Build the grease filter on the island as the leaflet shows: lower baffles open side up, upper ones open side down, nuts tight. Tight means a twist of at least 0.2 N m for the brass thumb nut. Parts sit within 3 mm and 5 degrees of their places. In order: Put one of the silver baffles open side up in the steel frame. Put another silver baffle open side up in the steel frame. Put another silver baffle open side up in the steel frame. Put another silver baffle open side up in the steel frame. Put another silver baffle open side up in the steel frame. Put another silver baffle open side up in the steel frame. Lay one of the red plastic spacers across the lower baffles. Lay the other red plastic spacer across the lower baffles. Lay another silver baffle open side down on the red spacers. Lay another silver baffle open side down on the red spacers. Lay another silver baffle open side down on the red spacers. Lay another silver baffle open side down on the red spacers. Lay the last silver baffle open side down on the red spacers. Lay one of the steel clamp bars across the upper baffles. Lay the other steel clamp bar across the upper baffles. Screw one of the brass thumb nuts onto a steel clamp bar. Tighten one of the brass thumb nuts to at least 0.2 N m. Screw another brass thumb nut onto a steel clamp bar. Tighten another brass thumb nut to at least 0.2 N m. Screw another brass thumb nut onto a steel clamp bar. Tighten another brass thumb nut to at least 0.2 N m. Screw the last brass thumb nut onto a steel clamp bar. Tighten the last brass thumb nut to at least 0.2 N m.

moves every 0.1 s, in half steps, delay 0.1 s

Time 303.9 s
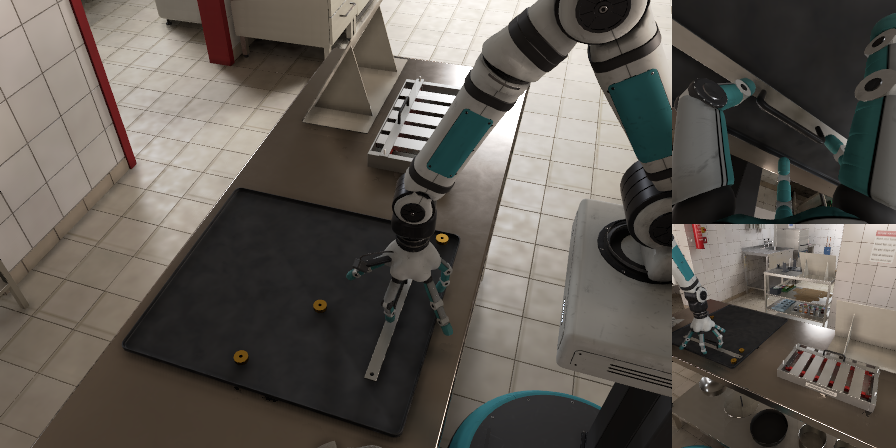C544 R524722432500600500563500578112t500436647i613463629m538552647r463551646l394465635e573571421

Rt500501500m499498500r501498500l494498494
Rt500504500m497496500r503495500
Rt500508500m495493500r506493500
Rt500510500m494491500r507491500
Rt500510500m499499500r507491500
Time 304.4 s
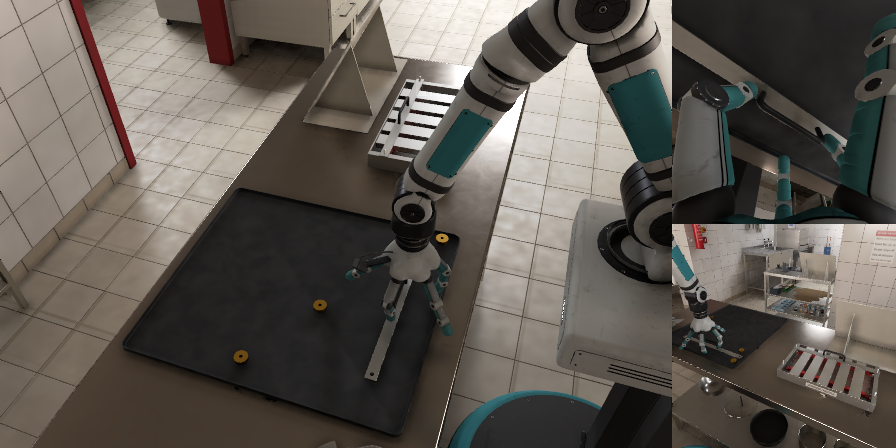C544 R524722432500600500563500578101t500442647i613463629m535549647r466546646l392464633e573570421

Rt500499500m501501500r507490500
Rr507490500
Rt500504499i499501501m497494500r501499500l496499496
Rt500511498i494502505m494491499r501498499l499500499
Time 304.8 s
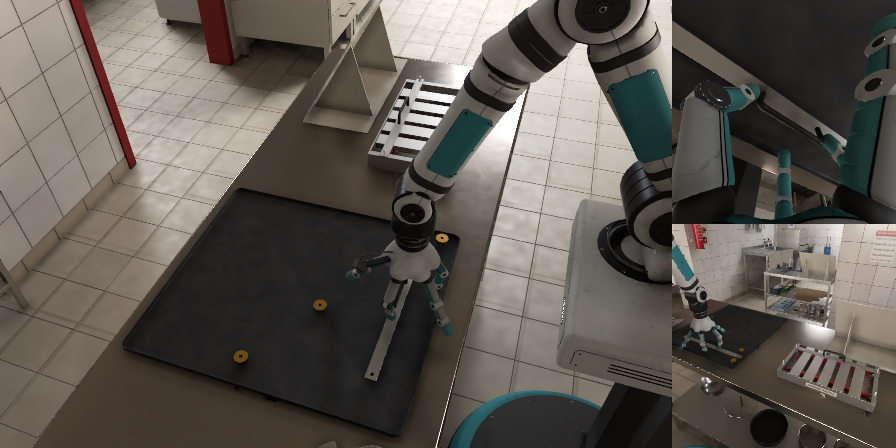C544 R524722432500600500563500578092t500443647i613463629m535549647r474535646l392464633e573570421

Rt500516498m491487499r503496498l502501502
Rt500514498i494502505l504502503
Rt500515498i494502505m491485498r504494499l504502503
Ri494502505m491483498l504502503
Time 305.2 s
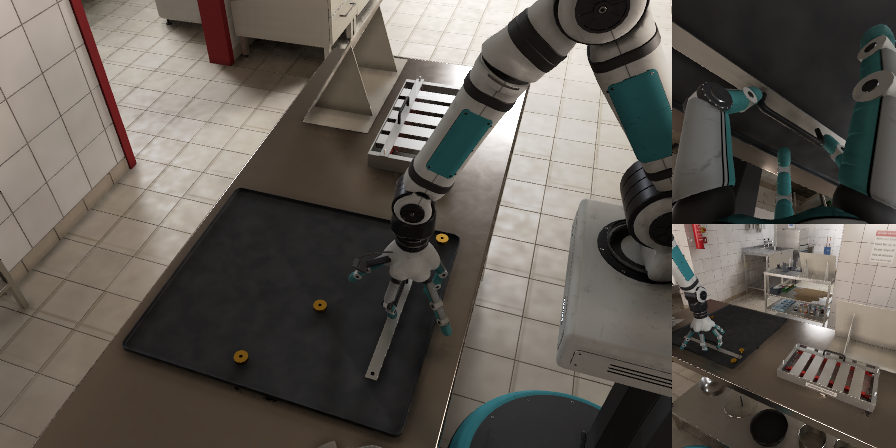C544 R524722432500600500562500578085t500447646i606466635m533550647r477531645l397466637e573570421

Ri494502504l506502504
Ri494502504m492482498l507502504
Ri494502504l506502504
Ri493502504l505501503
